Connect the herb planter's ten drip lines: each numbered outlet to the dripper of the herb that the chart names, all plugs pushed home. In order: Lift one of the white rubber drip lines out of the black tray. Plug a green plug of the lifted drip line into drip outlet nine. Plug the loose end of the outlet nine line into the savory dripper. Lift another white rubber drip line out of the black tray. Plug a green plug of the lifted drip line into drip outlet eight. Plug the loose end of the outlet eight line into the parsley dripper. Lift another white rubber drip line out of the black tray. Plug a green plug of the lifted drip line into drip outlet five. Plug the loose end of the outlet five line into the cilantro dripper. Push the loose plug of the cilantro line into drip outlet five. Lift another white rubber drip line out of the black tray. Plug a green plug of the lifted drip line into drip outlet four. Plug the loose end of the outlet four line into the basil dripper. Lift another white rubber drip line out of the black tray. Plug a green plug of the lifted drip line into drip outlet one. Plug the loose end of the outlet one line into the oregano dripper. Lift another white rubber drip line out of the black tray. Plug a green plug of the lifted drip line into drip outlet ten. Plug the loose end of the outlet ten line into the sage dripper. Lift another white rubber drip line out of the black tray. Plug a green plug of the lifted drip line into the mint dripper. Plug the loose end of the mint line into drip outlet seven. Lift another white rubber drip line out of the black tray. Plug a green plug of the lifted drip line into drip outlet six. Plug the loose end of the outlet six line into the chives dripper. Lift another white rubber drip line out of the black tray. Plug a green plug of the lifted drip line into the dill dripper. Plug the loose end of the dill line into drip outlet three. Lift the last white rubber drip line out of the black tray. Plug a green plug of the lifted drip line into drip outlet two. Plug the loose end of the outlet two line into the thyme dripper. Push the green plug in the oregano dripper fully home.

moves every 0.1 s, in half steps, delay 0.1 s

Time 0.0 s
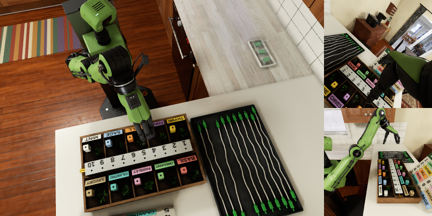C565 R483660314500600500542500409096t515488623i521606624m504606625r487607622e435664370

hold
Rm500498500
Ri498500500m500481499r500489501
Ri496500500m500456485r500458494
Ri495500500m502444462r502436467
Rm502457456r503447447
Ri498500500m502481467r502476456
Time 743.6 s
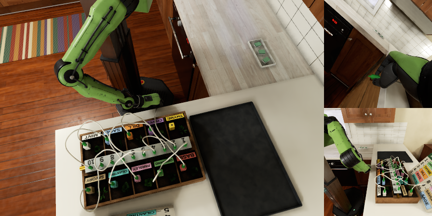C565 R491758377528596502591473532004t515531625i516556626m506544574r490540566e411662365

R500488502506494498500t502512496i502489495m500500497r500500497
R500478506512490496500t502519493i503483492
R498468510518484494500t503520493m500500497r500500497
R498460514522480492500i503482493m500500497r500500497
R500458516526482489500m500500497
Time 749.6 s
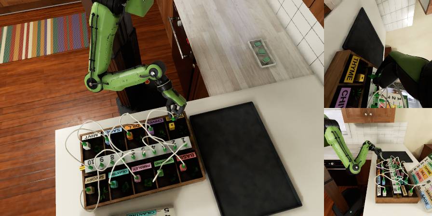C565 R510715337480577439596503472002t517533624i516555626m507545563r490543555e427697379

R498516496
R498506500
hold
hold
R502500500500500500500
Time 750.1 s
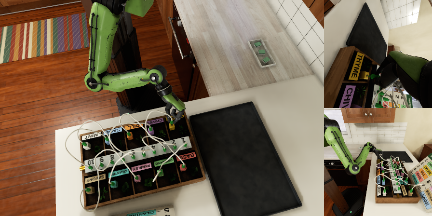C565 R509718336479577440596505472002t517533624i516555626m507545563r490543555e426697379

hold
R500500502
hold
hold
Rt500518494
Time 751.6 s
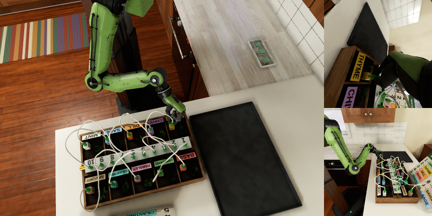C565 R510720336479578440596505472001t515534624i516555626m507545563r490543555e426698380

R498506502500500498500
hold
R498504500500500500500
hold
hold
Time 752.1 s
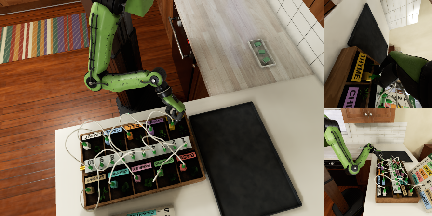C565 R510721336480578440596504473001t515534624i516556626m507545563r490543555e425698380

hold
hold
hold
hold
hold
R496506502t504525490i505473486
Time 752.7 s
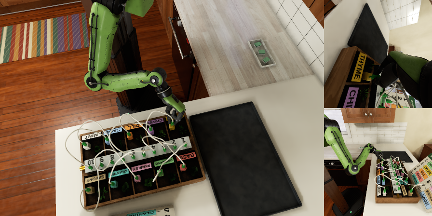C565 R510721336480578440596504473001t515534624i516556626m507545563r490543555e425698380

R492508502t504528488i506470484
R492510500
R492512498502500500500i506470484
R492516498t504529487
R494518498502500502500
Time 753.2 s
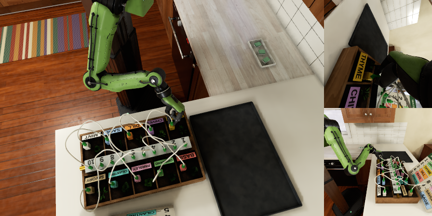C565 R509722336481578440596503473001t516534624i516555626m507545563r490543555e424697380

R494516498
hold
hold
Rt504529487i507468483
hold
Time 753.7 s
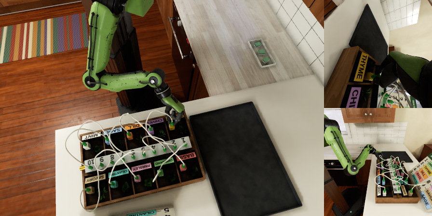C565 R509723337481578440596503474001t515534624i516556626m507545563r490543555e424697381

hold
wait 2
R494514496
R494518494
R492524494
R490526494
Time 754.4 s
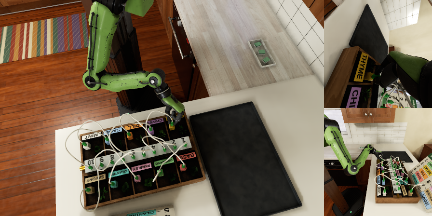C565 R509723336481578440596503474001t514534624i516556626m507545563r490543555e423697381

R490522496
R490524494
R490524494504502504500
hold
R492520494
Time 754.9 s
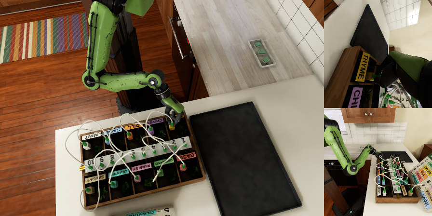C565 R509724337482578441597503474001t513535623i516556626m507545563r490543555e423697381

R496508496502502504500
R498498496
R498496498500500502500
hold
hold
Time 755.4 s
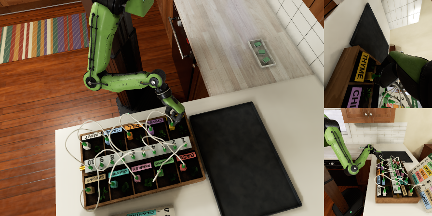C565 R509723336480578441596504473001t515535624i516556626m507545563r490543555e424698381

hold
hold
Rt503529487
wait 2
Rt501515495i503483493
Rt501500500i500499500
Rt500498500i500501500
Rt500497500i500502500
Rt500497499i500503499
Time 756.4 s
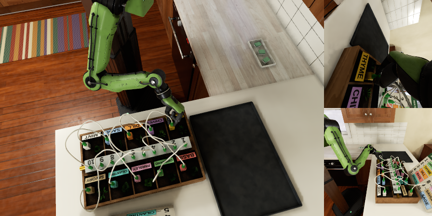C565 R509723336480578441596504473004t515533624i516559627m507545563r490543555e424698381

Rt500493500i499509499m500500502r500499503
Rt500486500i499518498m500497504r500498506
Rt500489501i499515499m500500505r500497507
Ri500508500m500500504r500498506
Rm500500506r500500506
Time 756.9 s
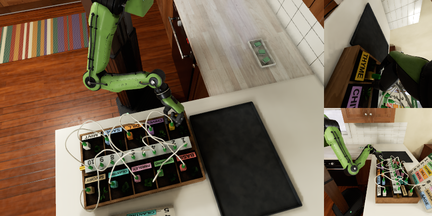C565 R509723336480578441596504473024t515520624i515575625m507544567r490540562e424698381

Rm500500506r500501505
Ri500499500r500501505
R502492506
R506480516
R511464526
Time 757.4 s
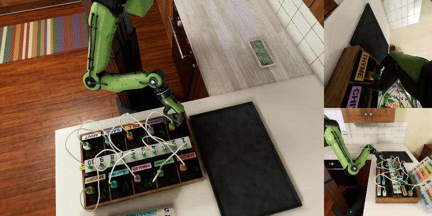C565 R509722337480578441596504473025t515519624i515575625m507544574r490541568e425698381

R513450536502500500500m500500501r500500498
R521446550504498500500
R531454565510494498500
R540460577514492496500
R542462581518490498500
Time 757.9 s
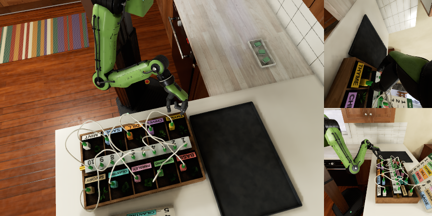C565 R515710350483581444597504477025t515519624i515575625m507544574r490541567e439706389

R540468577520490500500
R538476573522492501500
R531484563522492503500
R525488549518494504500
R517492534512496502500
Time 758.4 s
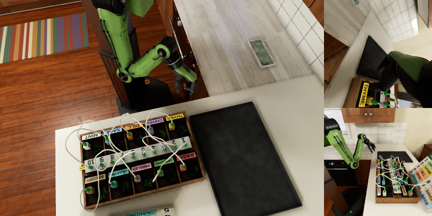C565 R525704369487590459599508486025t515519624i515575625m507544574r490541567e462711403

R506496516506498502500
hold
R500500500
hold
R506498486498504500500t500505500i500495500
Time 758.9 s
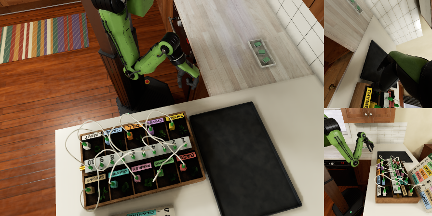C565 R526703372487592462599509488025t515519624i515575625m507544574r490541567e465711404

R515496462496508502500
R522492433492512504500
R526488413492516504500i500498500
R522484403490520504500t501511498i501488498m500500498r500500498
R518480400490522502500t500503499i500496499m499500500r500500499
